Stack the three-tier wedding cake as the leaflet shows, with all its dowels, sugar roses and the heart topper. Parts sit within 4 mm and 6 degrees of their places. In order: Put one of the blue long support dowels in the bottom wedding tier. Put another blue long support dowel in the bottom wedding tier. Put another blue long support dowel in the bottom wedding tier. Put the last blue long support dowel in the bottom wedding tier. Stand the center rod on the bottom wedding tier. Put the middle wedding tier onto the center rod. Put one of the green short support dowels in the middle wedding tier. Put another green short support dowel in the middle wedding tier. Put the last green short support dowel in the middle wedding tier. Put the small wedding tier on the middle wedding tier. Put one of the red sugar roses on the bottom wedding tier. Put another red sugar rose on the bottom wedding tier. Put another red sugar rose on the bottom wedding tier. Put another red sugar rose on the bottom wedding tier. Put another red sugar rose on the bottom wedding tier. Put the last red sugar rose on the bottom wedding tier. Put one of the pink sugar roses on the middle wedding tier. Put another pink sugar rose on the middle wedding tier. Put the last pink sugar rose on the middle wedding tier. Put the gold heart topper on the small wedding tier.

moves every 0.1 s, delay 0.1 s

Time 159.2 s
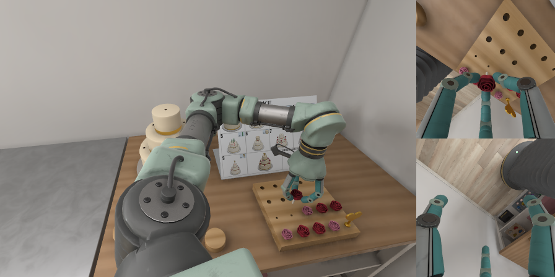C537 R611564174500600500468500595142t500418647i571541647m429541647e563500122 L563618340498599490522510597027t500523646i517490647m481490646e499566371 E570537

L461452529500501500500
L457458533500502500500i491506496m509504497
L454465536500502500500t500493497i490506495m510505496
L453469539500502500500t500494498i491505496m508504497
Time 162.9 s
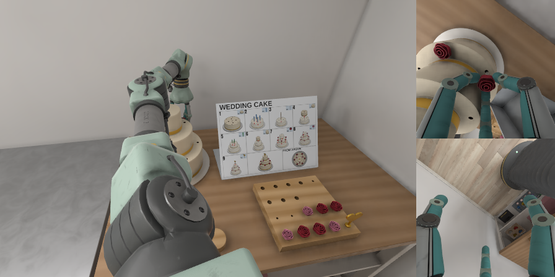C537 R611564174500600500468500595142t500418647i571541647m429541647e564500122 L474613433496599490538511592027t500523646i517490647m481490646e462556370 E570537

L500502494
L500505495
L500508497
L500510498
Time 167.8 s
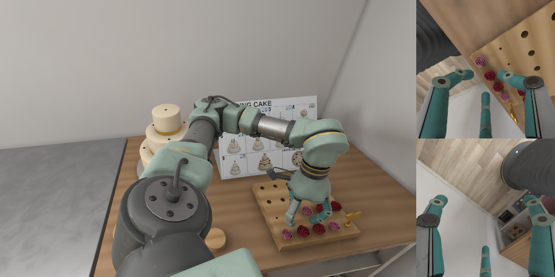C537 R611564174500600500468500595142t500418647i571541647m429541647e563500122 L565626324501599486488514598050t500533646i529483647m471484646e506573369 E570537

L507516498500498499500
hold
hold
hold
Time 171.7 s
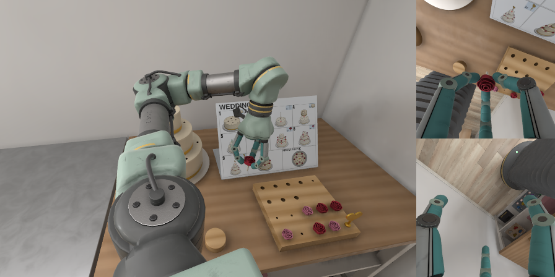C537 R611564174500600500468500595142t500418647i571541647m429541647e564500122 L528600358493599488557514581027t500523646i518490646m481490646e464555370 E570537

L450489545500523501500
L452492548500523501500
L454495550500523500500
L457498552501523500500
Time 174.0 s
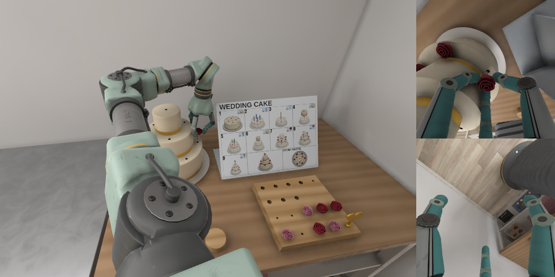C537 R611564174500600500468500595142t500418647i571541647m429541647e564500122 L491613412486599498598514514027t500523646i518490646m481490646e448552365 E570537

hold
L499498498
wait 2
L499500497
L498501496
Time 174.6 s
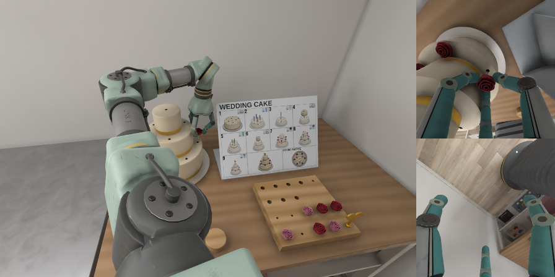C537 R611564174500600500468500595142t500418647i571541647m429541647e564500122 L491613412486599498598514513027t500523646i518490646m481490646e448551365 E570537

L498503495
L498505497t500491496i492506495m508505496
L498508497
L499511498
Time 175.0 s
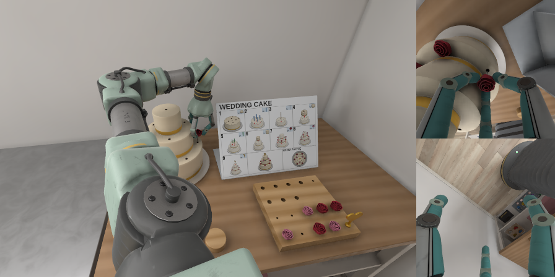C537 R611564174500600500468500595142t500418647i571541647m429541647e564500122 L491614411486599498598514514027t500523646i518490646m481490646e447551364 E570537

L500514499e501506501
L500516499
L500512499
hold
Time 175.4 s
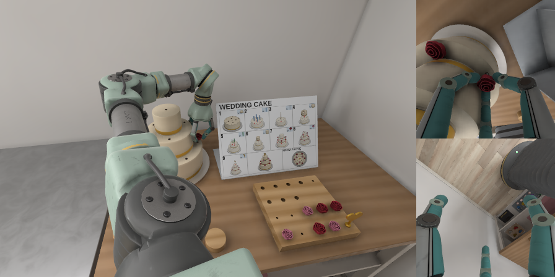C537 R611564174500600500468500595142t500418647i571541647m429541647e564500122 L491619411486599498598514513027t500523646i518490645m481490646e447553365 E570537

hold
hold
Lt500494498i494505498m506504498
L499497499t500498499i498502499m502501499
Lt500501500i501500500m499500500
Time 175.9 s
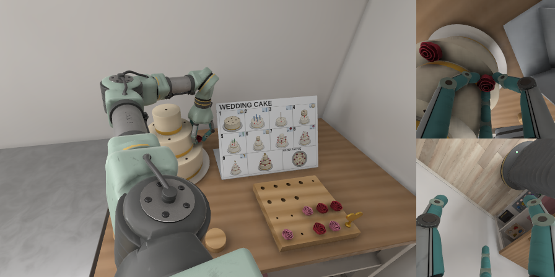C537 R611564174500600500468500595142t500418647i571541647m429541647e564500122 L491621411486599498598514513028t500523646i518490646m481490646e447553365 E570537

L499496499t500502500i502499500m498499500
L501488499t500503500i503498500m497498500
L502478498t500504500i503498500m496498500
L505470492500502500500t500507500i507495500m492495500
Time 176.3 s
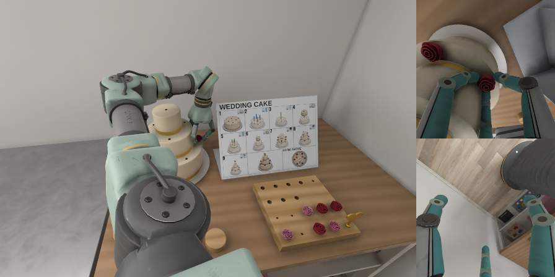C537 R611564174500600500468500595142t500418647i571541647m429541647e564500122 L491620411486599498598514513032t500526646i520489646m479489646e447553365 E570537

L507467484500505500500i507496500
L510465470500509500500
L512464458500512500500
L516468448500513501500e489495494
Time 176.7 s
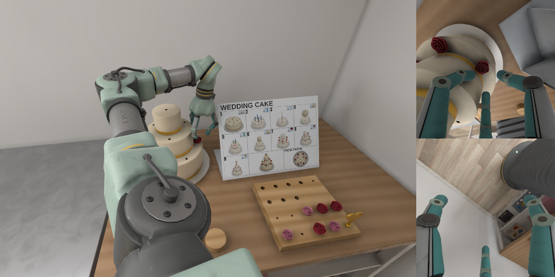C537 R611564174500600500468500595142t500418647i571541647m429541647e564500122 L493609406486599499599514508048t500532646i527485646m472484646e445551364 E570537

L520474443500514501500e494499497
L525483442500514501500i501499500
L530492443500514501500
L535502445499514501500
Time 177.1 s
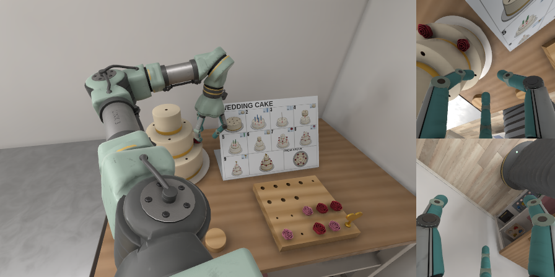C537 R612564174500600500468500595142t500418647i571541647m429541647e564500122 L500600388485599502599515492049t500533646i528484646m471484646e443550362 E570537

L539509448499514500500
L542514452499513500500
L544518456499513500500
L546522459500513500500
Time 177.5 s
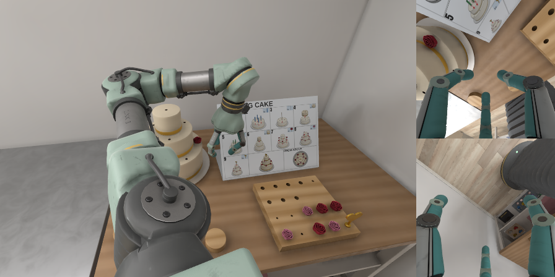C537 R612564174500600500468500595142t500418647i571541647m429541647e564500122 L513603369485599505596516475050t500533646i529483646m471484646e451552367 E570537

L547525462500514500500
L548526464500514500500
L549526467500514500500
L550526468500514500500
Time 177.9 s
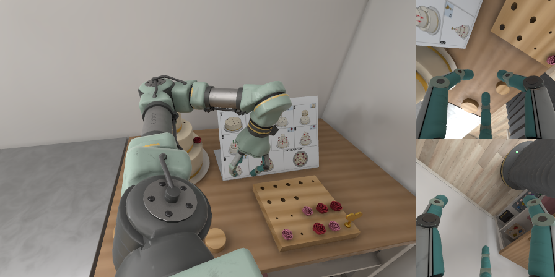C537 R611564174500600500468500595142t500418647i571541647m429541647e564500122 L529611355485599507590516460050t500533646i529483646m471484646e471559372 E570537

L551525469500514500500
L552524470500514500500
L553522471500513500500
L554519471500514500500
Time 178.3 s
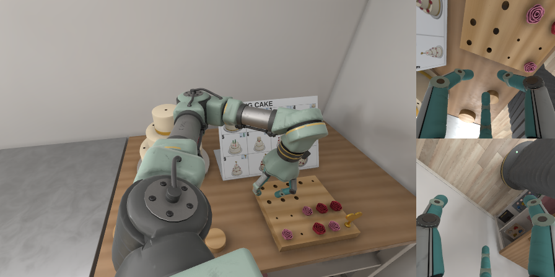C537 R611564174500600500468500595142t500418647i571541647m429541647e564500122 L547621344486599510582517445050t500533646i529483646m471484646e493568372 E570537

L555515470501514500500e565509483
L555510469501514500500e565499480
L554506470501513500500e561495478
L546503473500511500500
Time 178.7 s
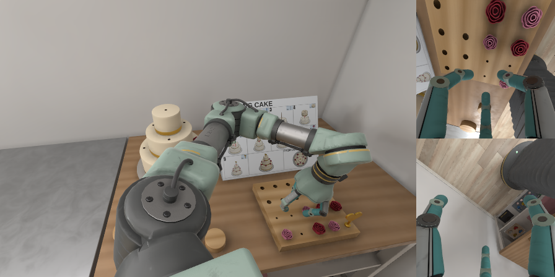C537 R611564174500600500468500595142t500418647i571541647m429541647e563500122 L566627334487598513571518432050t500533646i529483646m471484646e516571366 E570537

L535503477500509500500
L521507484500506499500
L510512491500504499500
L503511497
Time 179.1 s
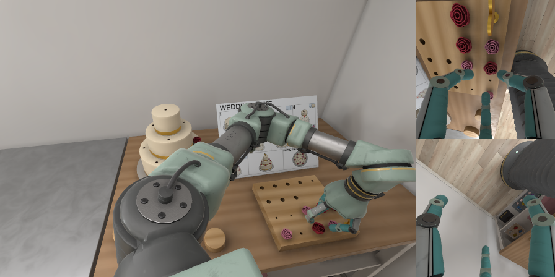C537 R611564174500600500468500595142t500418647i571541647m429541647e563500122 L580629325488598515562519424050t500533646i529483646m471484646e531571358 E570537

hold
L499501500500501500500
L499499500
hold
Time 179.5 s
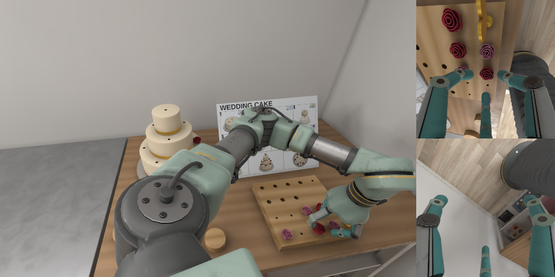C537 R611564174500600500468500595142t500418647i571541647m429541647e563500122 L581632324489598515561518423050t500533646i529483646m471484646e531572358 E570537

Lt500497500i497501500m503501500
L498500501t500496500i497502500m504502500
L497502502i497502500
L497506502t500496500i497502500m504502500
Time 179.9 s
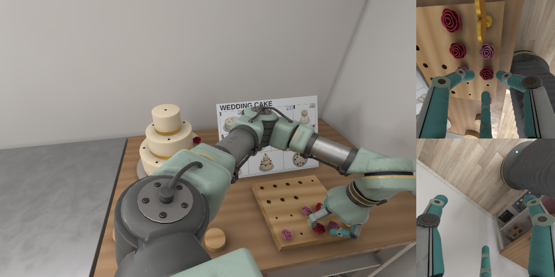C537 R611564174500600500468500595142t500418647i571541647m429541647e563500122 L581632324488598515561519423044t500530646i527484646m474485646e531572358 E570537

L498511502t500496501i497502501
L498518501i497502501m503502501
L499522500t500496500i496502500m503502500
L499516500t500494500i495503500m504502500
